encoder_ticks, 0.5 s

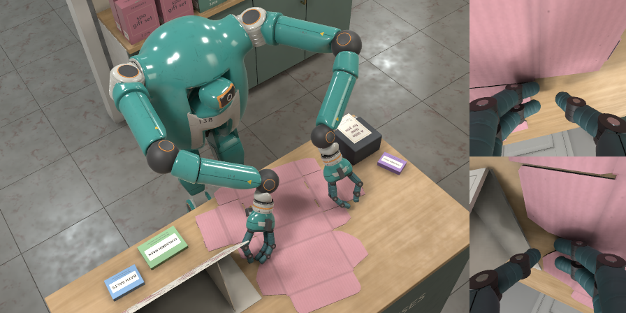R joints 95 30 -94 72 60 -85 -20, 619 -153 27, 43 -47 -77, 14 88 -46, 15, tips 0 -17 146, 12 15 147, -12 15 147. L joints 96 54 -101 94 58 -55 -25, 613 201 26, 56 8 -82, 16 97 21, 17, tips 0 18 146, 12 -17 147, -12 -16 146. Torso joints 482. Base. Camera 1313 -516 1459, -57 28 -77, 51 85 -8
3134,2392,974,2867,2733,1084,1817,15,0,-17,146,12,15,147,-12,15,147,3144,2663,899,3121,2707,1423,1763,17,0,18,146,12,-17,147,-12,-16,146,482,0,0,2048

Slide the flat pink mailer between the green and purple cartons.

3142,2444,965,2980,2751,1076,1826,17,0,-17,145,12,18,148,-12,16,147,3166,2680,893,3239,2738,1319,1873,19,0,17,146,12,-21,148,-12,-15,146,481,0,0,2048
